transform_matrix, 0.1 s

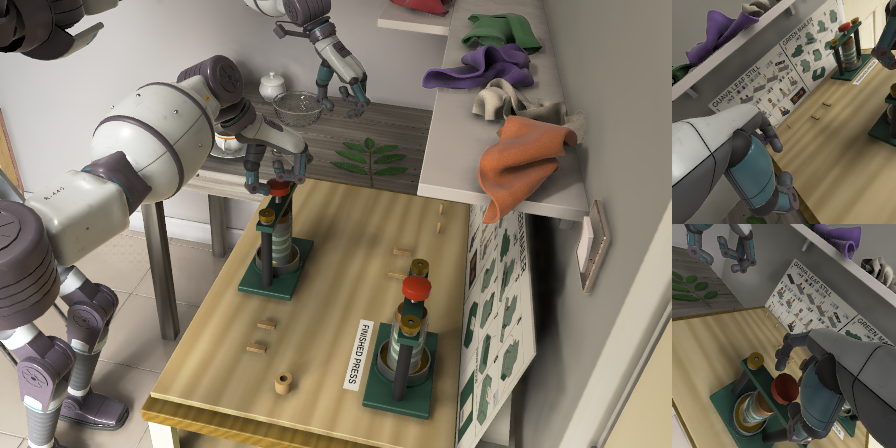R 625 30 211, -1 1 -100, 89 45 0, 20, tips 3 31 134, 46 86 136, 8 56 87. L 671 345 231, 1 -1 -100, -95 32 -1, 21, tips 25 -29 133, 25 -87 135, 9 -55 92. Base. Camera 936 -907 841, -16 80 -58, 97 24 6
right matrix: -0.453 0.891 -0.007 0.625 0.891 0.453 0.006 0.030 0.008 -0.004 -1.000 0.211; gripper: 0.020; thumb: 0.003 0.031 0.134; index: 0.046 0.086 0.136; middle: 0.008 0.056 0.087
left matrix: -0.325 -0.946 0.012 0.671 -0.946 0.325 -0.006 0.345 0.001 -0.013 -1.000 0.231; gripper: 0.021; thumb: 0.025 -0.029 0.133; index: 0.025 -0.087 0.135; middle: 0.009 -0.055 0.092
base: 0.000 0.000 0.000

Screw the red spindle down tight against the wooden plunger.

right matrix: -0.453 0.892 -0.007 0.625 0.892 0.453 0.006 0.030 0.008 -0.004 -1.000 0.211; gripper: 0.000; thumb: 0.007 0.040 0.132; index: 0.041 0.076 0.133
left matrix: -0.325 -0.946 0.012 0.671 -0.946 0.325 -0.006 0.345 0.002 -0.013 -1.000 0.231; index: 0.026 -0.087 0.135; middle: 0.009 -0.055 0.093
